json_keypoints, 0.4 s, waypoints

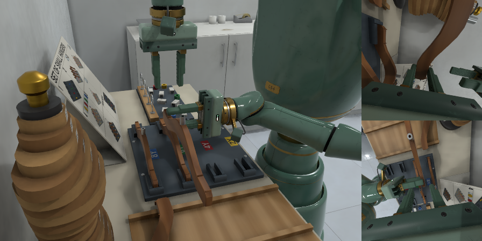R 519 57 259, 0 0 -100, 98 -18 0, 40. L 510 52 161, 98 -18 0, 0 1 100, 29. Base. Camera 759 594 487, -39 -78 -49, -89 45 0
{"right": {"points": [518.9, 57.1, 379.1, 489.8, 62.4, 259.0, 548.5, 51.4, 259.1]}, "left": {"points": [392.2, 74.3, 160.3, 510.2, 52.6, 185.1, 510.2, 52.0, 136.0]}, "base": [0.0, 0.0, 0.000]}

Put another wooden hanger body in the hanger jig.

{"right": {"points": [519.9, 59.4, 383.7, 491.1, 64.7, 263.5, 549.7, 53.8, 263.8]}, "left": {"points": [375.2, -20.5, 160.1, 493.2, -42.7, 180.0, 493.1, -43.0, 139.9]}, "base": [0.1, 0.2, 0.000]}
